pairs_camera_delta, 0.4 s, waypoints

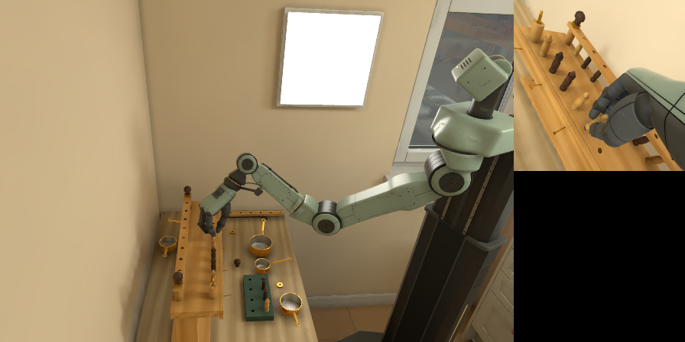R -147 207 1308, -11 87 48, -81 21 -55, 5, tips 19 45 148, 31 67 150, 8 70 149, -14 52 67. Base. Camera 1147, 5 -86 -51

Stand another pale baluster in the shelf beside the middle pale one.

position x=-1 y=+12 z=+7 rotation rx=-0.4 ry=-0.3 rz=+0.5 grip=-5 thumb thumb_x=+1 thumb_y=+10 thumb_z=-3 index index_x=-2 index_y=-5 index_z=-2 middle middle_x=+0 middle_y=-5 middle_z=-2 ring ring_x=+0 ring_y=+0 ring_z=+1
